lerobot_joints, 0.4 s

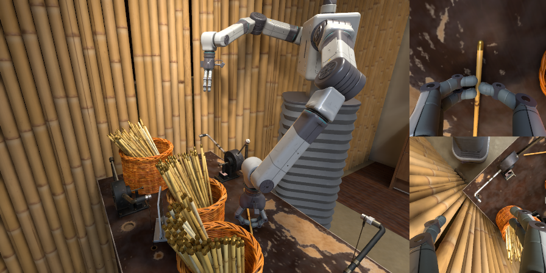R joints 108 -6 -114 72 115 -72 -26, 551 122 439, 3 0 -100, -12 99 0, 116, tips 0 -67 146, 12 66 147, -12 66 147. L joints 8 70 -60 59 -80 36 -14, 267 633 8, 0 0 -100, 98 18 0, 1, tips 0 10 128, 12 -8 130, -12 -8 130. Torso joints 467. Camera 261 1326 625, 23 -90 -36, -97 -25 -1
{"right_j1.pos": 108.2, "right_j2.pos": -6.4, "right_j3.pos": -113.6, "right_j4.pos": 71.7, "right_j5.pos": 114.8, "right_j6.pos": -71.9, "right_j7.pos": -25.9, "right_grip.pos": 92, "right_thumb_x.pos": 0.0, "right_thumb_y.pos": -67.2, "right_thumb_z.pos": 146.0, "right_index_x.pos": 11.5, "right_index_y.pos": 65.6, "right_index_z.pos": 147.2, "right_middle_x.pos": -11.5, "right_middle_y.pos": 65.6, "right_middle_z.pos": 147.2, "left_j1.pos": 7.8, "left_j2.pos": 70.4, "left_j3.pos": -59.8, "left_j4.pos": 58.5, "left_j5.pos": -80.2, "left_j6.pos": 36.4, "left_j7.pos": -13.8, "left_grip.pos": 1, "left_thumb_x.pos": 0.0, "left_thumb_y.pos": 9.7, "left_thumb_z.pos": 128.4, "left_index_x.pos": 11.5, "left_index_y.pos": -8.4, "left_index_z.pos": 129.7, "left_middle_x.pos": -11.5, "left_middle_y.pos": -8.4, "left_middle_z.pos": 129.8, "t1.pos": 467.1}

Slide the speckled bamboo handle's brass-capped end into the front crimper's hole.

{"right_j1.pos": 104.8, "right_j2.pos": -8.0, "right_j3.pos": -117.5, "right_j4.pos": 73.2, "right_j5.pos": 110.0, "right_j6.pos": -67.4, "right_j7.pos": -38.6, "right_grip.pos": 70, "right_thumb_x.pos": 0.0, "right_thumb_y.pos": -55.5, "right_thumb_z.pos": 145.7, "right_index_x.pos": 11.5, "right_index_y.pos": 47.7, "right_index_z.pos": 146.8, "right_middle_x.pos": -11.5, "right_middle_y.pos": 47.7, "right_middle_z.pos": 146.8, "left_j1.pos": 5.9, "left_j2.pos": 78.2, "left_j3.pos": -61.8, "left_j4.pos": 73.4, "left_j5.pos": -86.3, "left_j6.pos": 33.4, "left_j7.pos": -5.6, "left_grip.pos": 0, "left_thumb_x.pos": 0.0, "left_thumb_y.pos": -7.0, "left_thumb_z.pos": 116.5, "left_index_x.pos": 11.5, "left_index_y.pos": 6.6, "left_index_z.pos": 120.4, "left_middle_x.pos": -11.5, "left_middle_y.pos": 6.1, "left_middle_z.pos": 120.9, "t1.pos": 465.9}
